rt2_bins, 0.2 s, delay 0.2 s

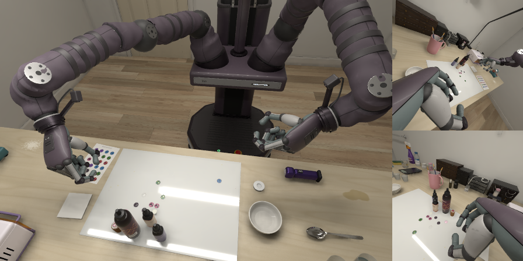R 783 -350 855, -11 41 -91, 97 26 0, 6, tips 16 26 121, 16 58 123, 7 35 80, -9 33 70, -22 32 62. L 629 58 917, -40 -83 -38, -91 32 27, 10, tips 15 -23 121, 16 -61 123, 7 -35 80, -9 -32 70, -22 -32 62. Camera 1041 -12 1338, -66 -15 -73, -18 98 -4

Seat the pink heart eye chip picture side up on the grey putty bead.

1 128 128 128 128 128 128 243 128 128 128 128 128 128 128 128 128 128 128 128 128 128 128 128 128 128 128 128 128 231 128 128 128 128 128 128 128 128 128 128 128 128 128 128 128
